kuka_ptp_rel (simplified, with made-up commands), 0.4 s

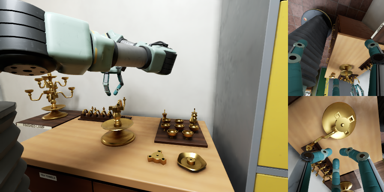R joints 72 76 -51 112 -137 141 78, 382 -429 1103, -1 7 -100, 11 99 7, 22, tips 0 -19 146, 16 9 146, -17 10 146. L joints 89 30 -64 106 -116 125 40, 430 73 1153, -14 -28 -95, 99 4 -15, 142, tips 0 82 147, 71 -41 147, -71 -41 147. Torso joints 430. Base. Camera -272 -296 1198, 89 -42 -18, -43 -90 -2

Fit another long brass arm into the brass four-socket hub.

R: PTP_REL {A1 3.99, A2 -15.80, A3 -9.17, A4 -17.84, A5 -2.79, A6 -7.94, A7 3.86}
R: GRIP(22.5)
R: SET_index({index_x 1.0, index_y 0.4, index_z 0.2})
L: PTP_REL {A1 -0.16, A2 0.04, A3 0.10, A4 0.41, A5 -0.06, A6 -0.08, A7 0.33}
SET_torso({t1 1.3})
